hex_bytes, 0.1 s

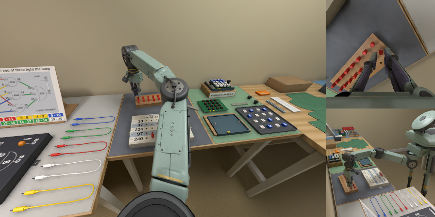R -168 383 614, 0 100 0, -84 0 54, 18. Base. Head -8 40. Camera 461, 0 64 77, 100 0 0

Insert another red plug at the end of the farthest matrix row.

7FF7FF841800800800D8A800800800800800
